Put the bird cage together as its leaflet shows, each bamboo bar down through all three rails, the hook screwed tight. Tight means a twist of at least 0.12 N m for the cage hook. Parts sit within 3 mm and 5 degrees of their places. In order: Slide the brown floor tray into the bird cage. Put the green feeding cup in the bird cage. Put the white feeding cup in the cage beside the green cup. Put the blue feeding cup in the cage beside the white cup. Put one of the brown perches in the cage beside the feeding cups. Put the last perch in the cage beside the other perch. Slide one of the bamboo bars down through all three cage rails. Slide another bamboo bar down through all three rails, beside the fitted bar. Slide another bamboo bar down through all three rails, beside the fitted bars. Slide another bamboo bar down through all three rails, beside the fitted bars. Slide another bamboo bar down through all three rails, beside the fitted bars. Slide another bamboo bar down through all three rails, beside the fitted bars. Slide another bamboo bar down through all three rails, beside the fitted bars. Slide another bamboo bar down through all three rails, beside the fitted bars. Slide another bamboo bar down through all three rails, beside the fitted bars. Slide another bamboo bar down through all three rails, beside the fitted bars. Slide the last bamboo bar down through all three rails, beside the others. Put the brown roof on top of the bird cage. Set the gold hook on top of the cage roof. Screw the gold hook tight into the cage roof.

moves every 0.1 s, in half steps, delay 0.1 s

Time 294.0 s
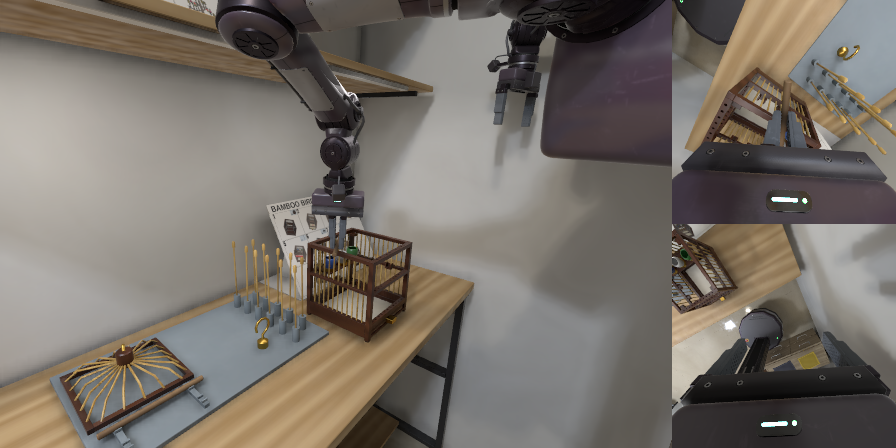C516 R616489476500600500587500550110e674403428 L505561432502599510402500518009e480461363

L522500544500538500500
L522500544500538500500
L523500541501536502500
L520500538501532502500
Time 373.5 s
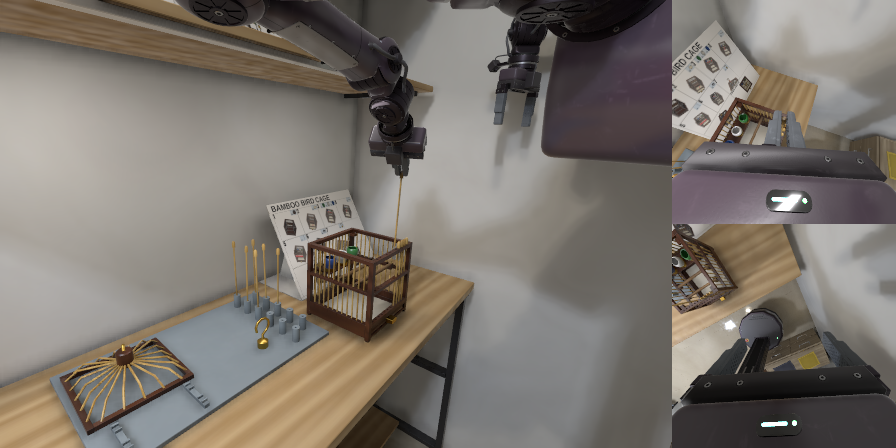C516 R616488476500600500587500550110e674403428 L541519446528566569592500462007e472458341

L506508501
L503510500
L502512499
L502512496
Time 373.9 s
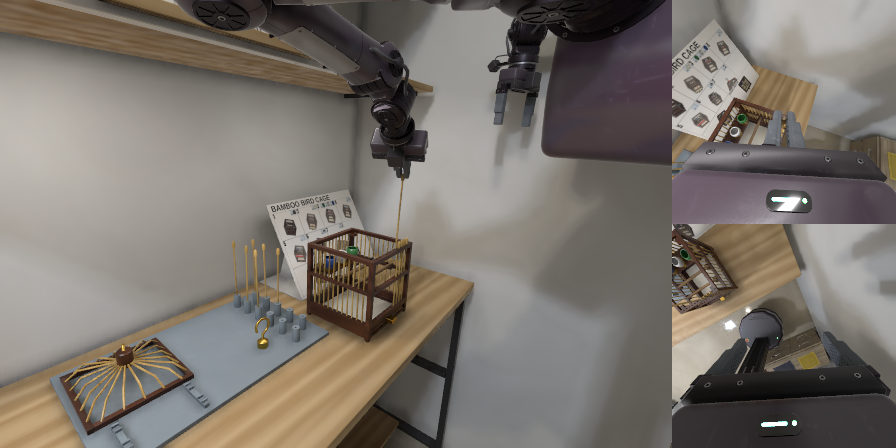C516 R616488476500600500587500550110e674403428 L542521446528566569593500462007e473459343

hold
L500500497
hold
hold
L500516497502500499500
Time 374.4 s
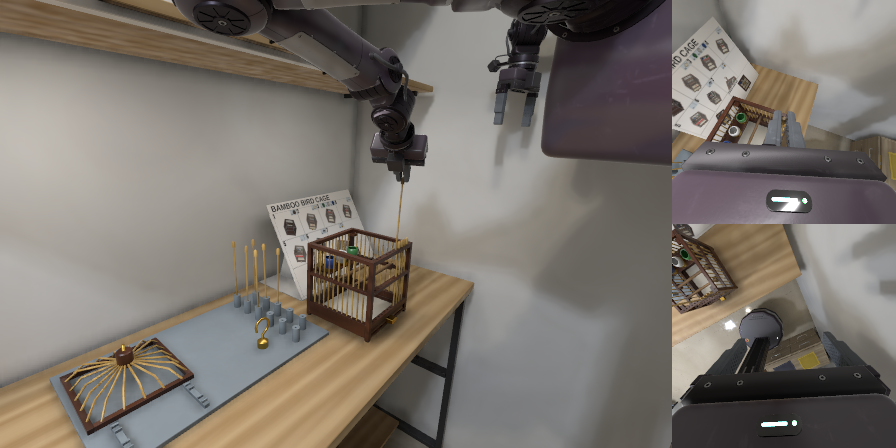C516 R616488476500600500587500550110e674403428 L542522446528566569592500462007e473460343

L500534497
L499542496
L497542497
L499538496
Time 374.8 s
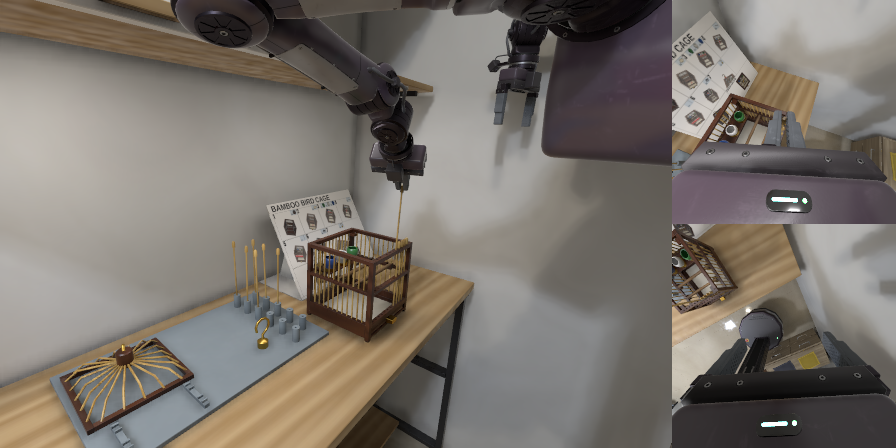C516 R616488476500600500587500550110e674403428 L542530446529566570592500462007e473464343

L500534497502500499500e502512506
L500530497
L502524496
L500524497
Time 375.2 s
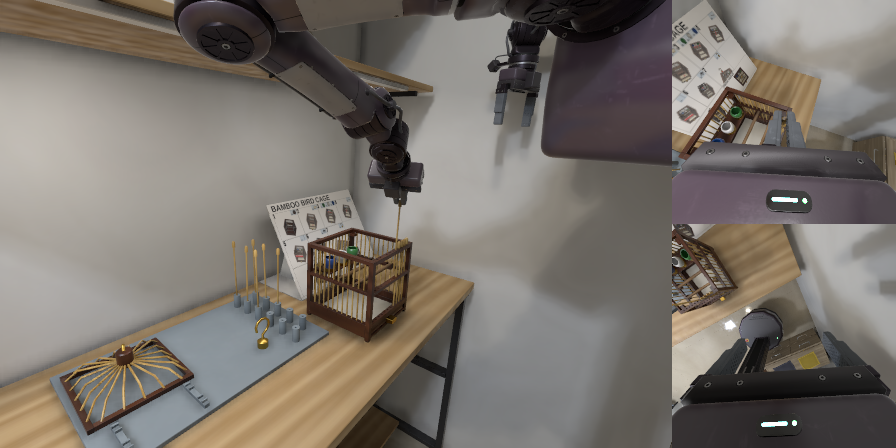C516 R616488476500600500587500550110e674403428 L542537446529565570592500462007e473467343

L500524497
L500524497
L500528497
L500546497
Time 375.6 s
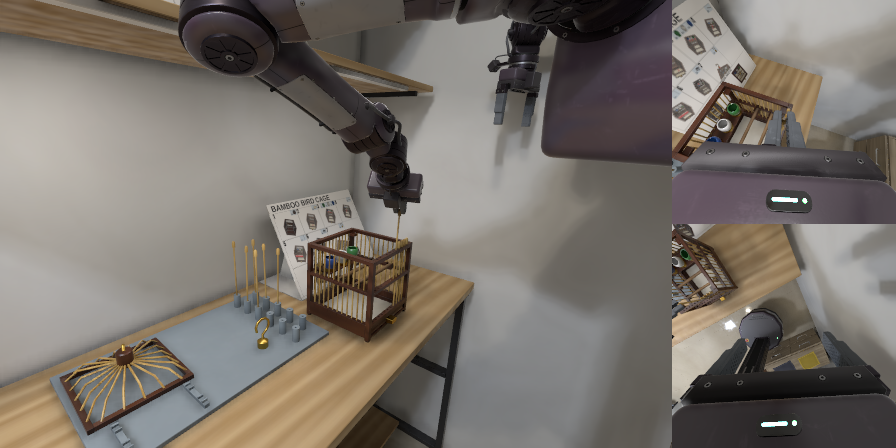C516 R616488476500600500587500550110e674403428 L542543446529565570593500462007e474470344

L500564497e509526518
L500568497
L502560499
L500550497
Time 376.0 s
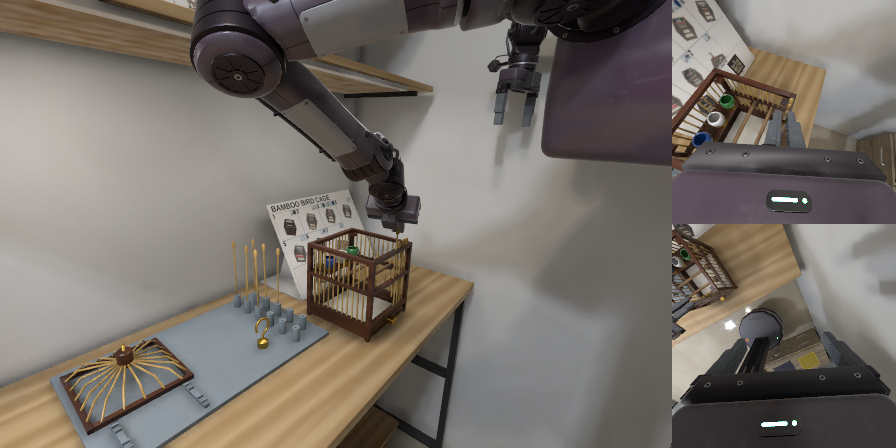C516 R616488476500600500587500550110e674403428 L542556446529565570592500462007e476476347

L502536496
L500518497
hold
hold
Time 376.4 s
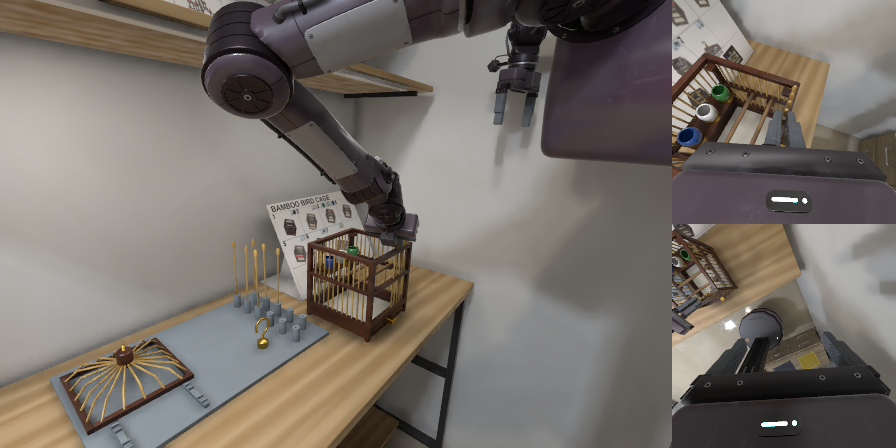C516 R616488476500600500587500550110e674403428 L542563446529565570592500462007e477479348

hold
L502498499500500500511
hold
hold
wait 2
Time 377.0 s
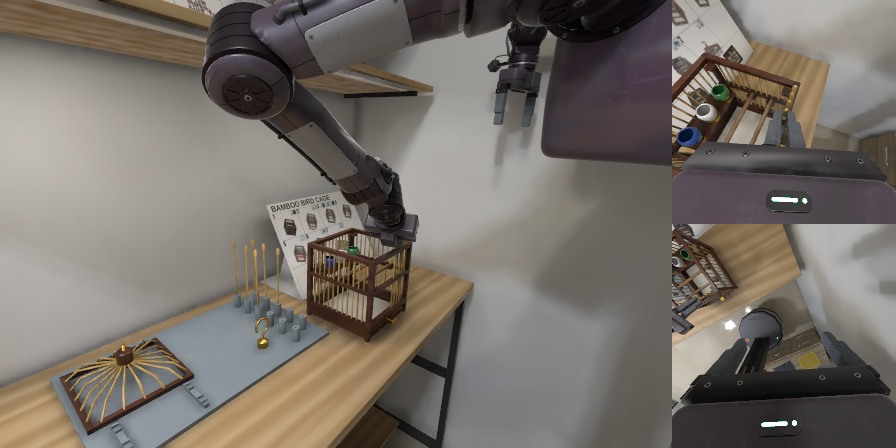C516 R616488476500600500587500550110e674403428 L542563446529565570592500462014e477479348

hold
L499494496500500500506
L492474486
L475456479500496500500
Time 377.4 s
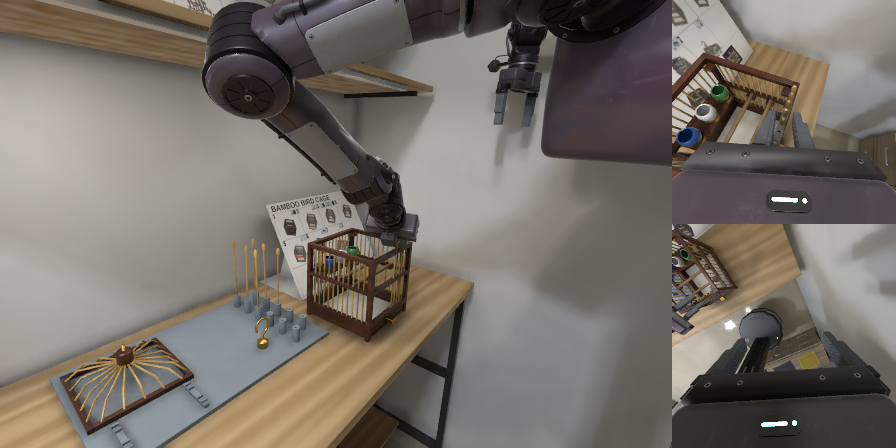C516 R616489477500600500587500550110e674403428 L542562446529565570592499462024e476478346

L443464484500486500500e484470464
L411480495500476500500e489476468
L398492500500472500500
L393496504500472500500
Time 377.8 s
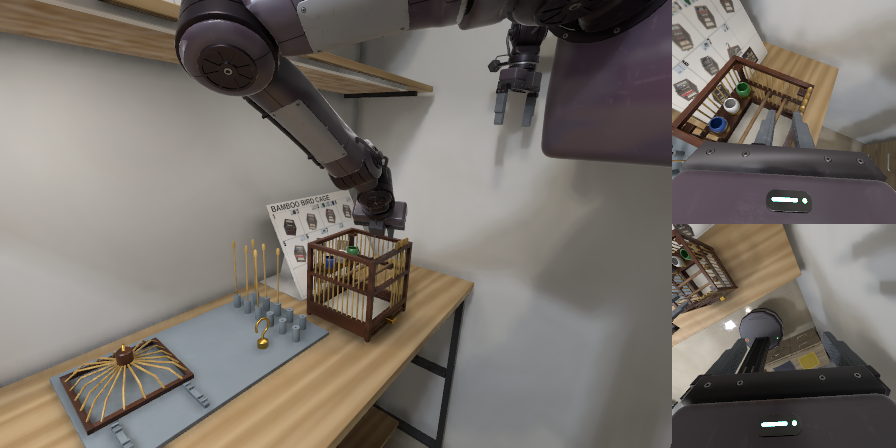C516 R616488476500600500587500550110e674403428 L527555444520565573597500474024e473473337

L393498504500470500500
L393496504500470500500
L394496503500470500500e497490487
L394494503500472500500e497488490
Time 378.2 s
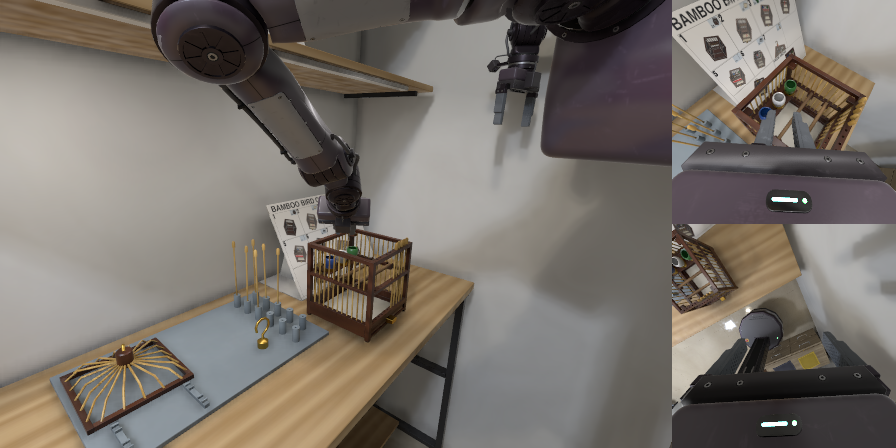C516 R616488476500600500587500550110e674403428 L503555445503566575600499497024e473471331

L394494503498472501500e499492498
L396496502498470501500
L404494503501472502500
L418496500500476500500
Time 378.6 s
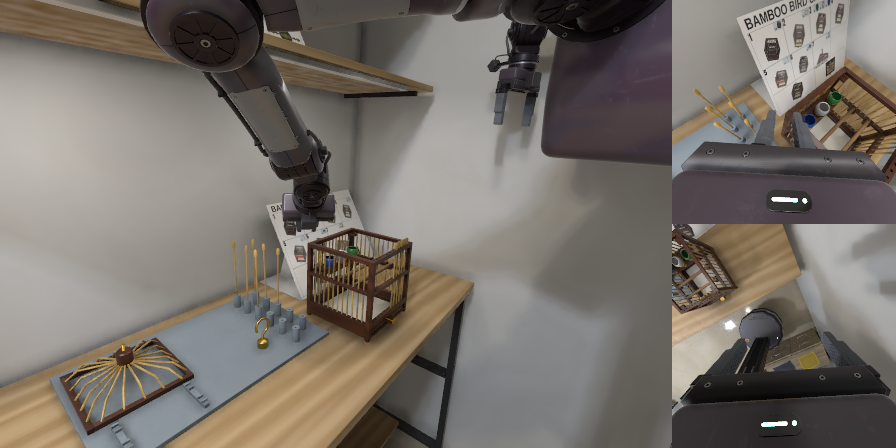C516 R616488476500600500587500550110e674403428 L479554446486566574598500519024e472470330

L439496501500482500500
L460498499500488500500
L483498498
hold
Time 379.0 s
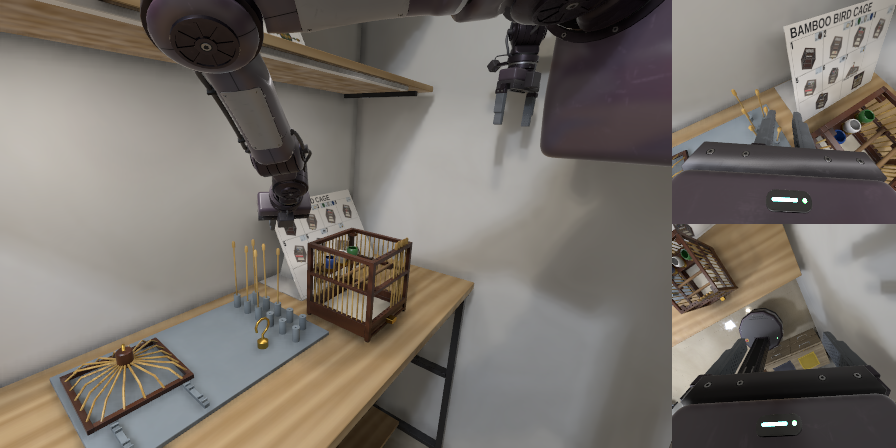C516 R616488476500600500587500550110e674403428 L467554446478566572595499530024e472470330

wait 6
L503498497
hold
hold
L502522499501500502500
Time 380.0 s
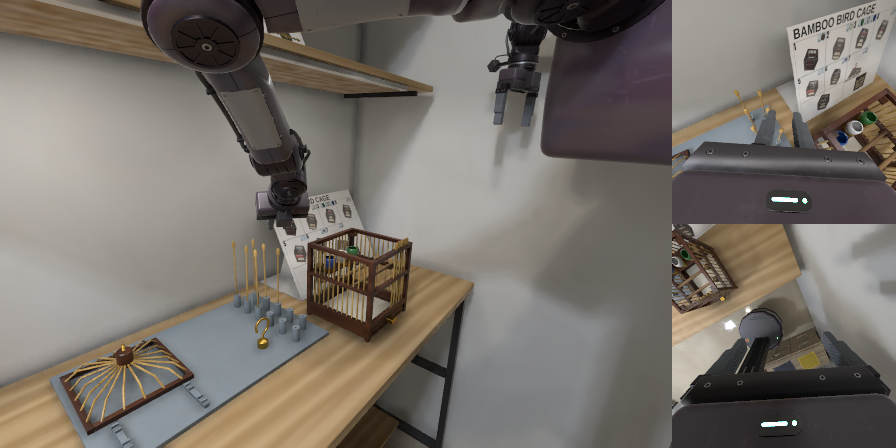C516 R616488476500600500587500550110e674403428 L467554446478566572595499530024e472470330

L502544499503500503500e504518525
L503550497501500504500
L502546499
L500542497501500502500
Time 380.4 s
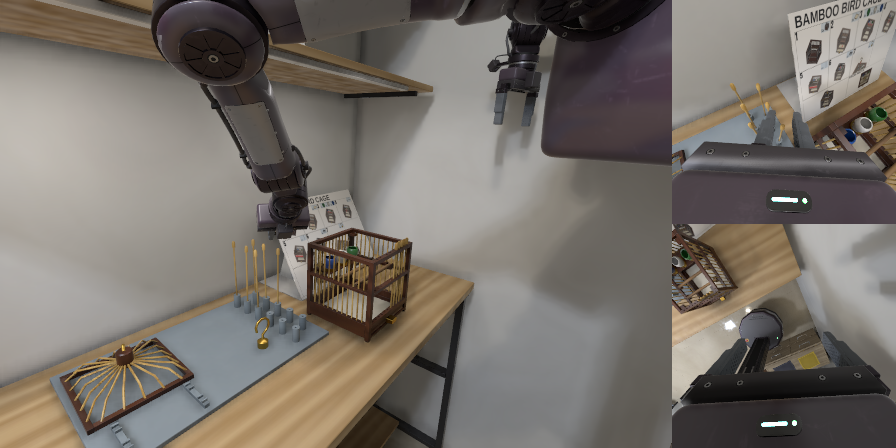C516 R616488476500600500587500550110e674403428 L467562447477565572595501530024e473473333

L502532499
L502516499
L503504497
hold
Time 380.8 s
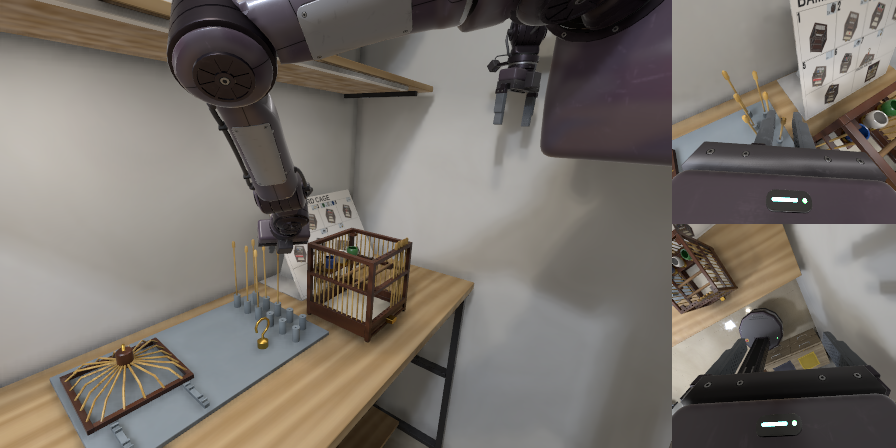C516 R616488476500600500587500550110e674403428 L467569447476564573595501530024e474477336

L500498497500500500483
hold
hold
hold
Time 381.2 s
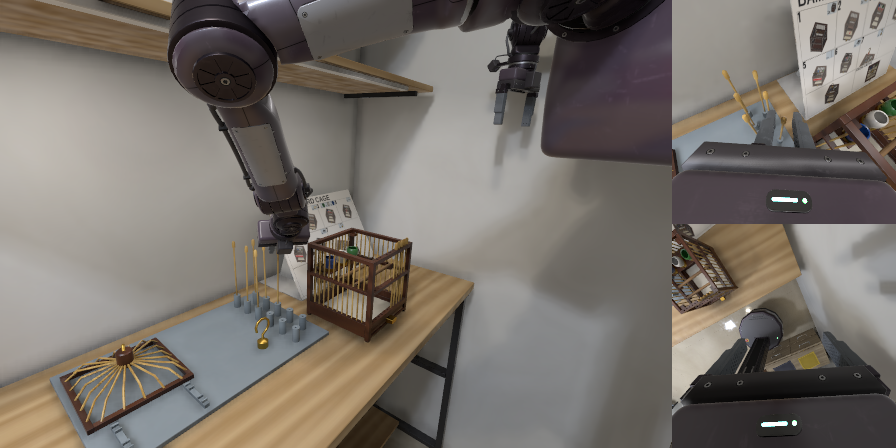C516 R616488476500600500587500550110e674403428 L467569446476564573595501530015e474477336

hold
hold
L502492499500500500497
L502468499
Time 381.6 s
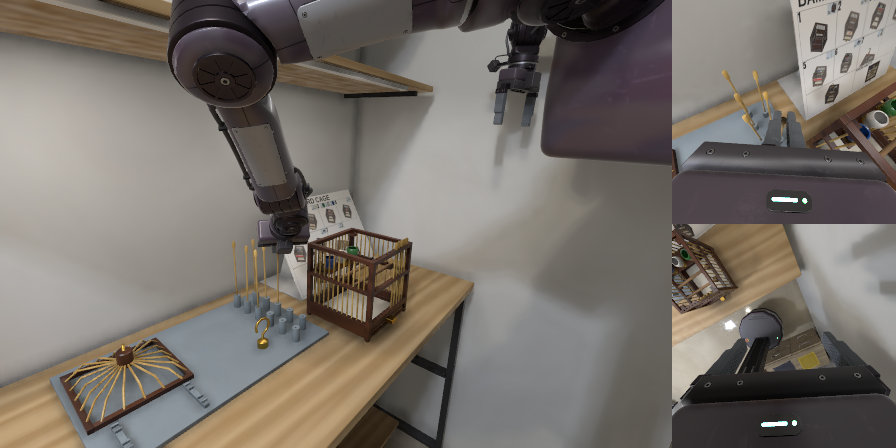C516 R616488476500600500587500550110e674403428 L467569446476565573595501530007e474477335

L503442497
L512426496500502500500e491466479
L522416492500506500500e491462476
L540414486500514500500e494464467
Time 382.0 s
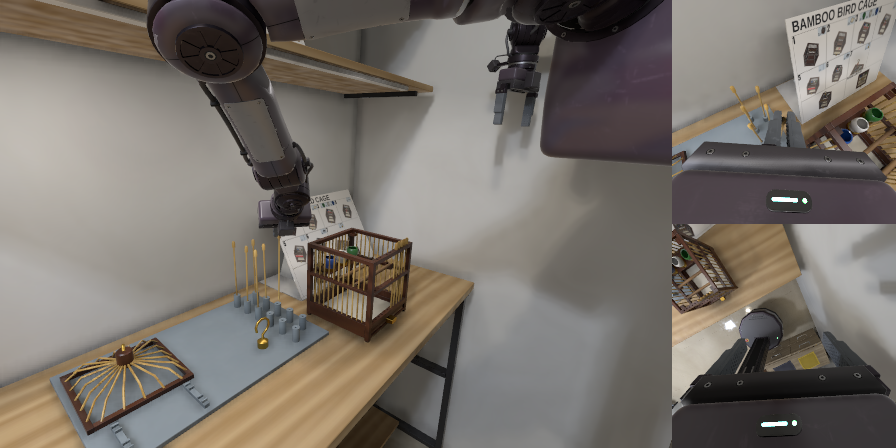C516 R616488476500600500587500550110e674403428 L469554446478564573596501528007e472469329

L557416482500520500500e496466460
L566416480498524501500
L569418478497526500500
L573420479499526498500
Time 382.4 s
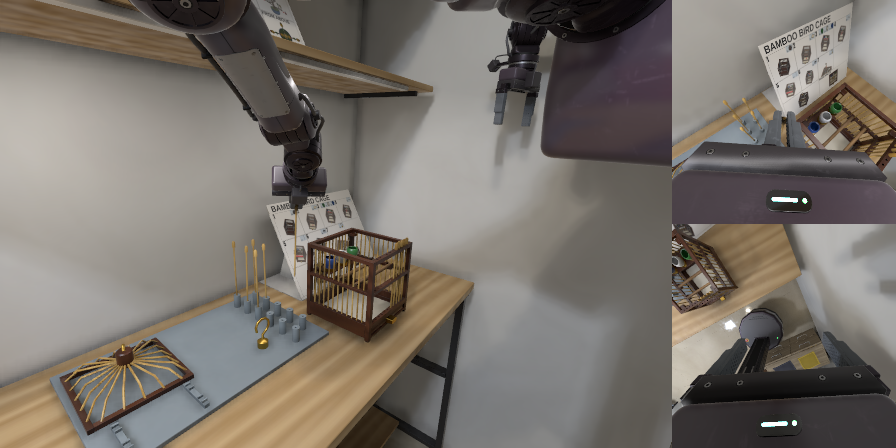C516 R616488476500600500587500550110e674403428 L483535441490565575599502511007e472462319

L577424484500526500500
L585432488500526500500
L592442490499526498500
L601456498499528498500
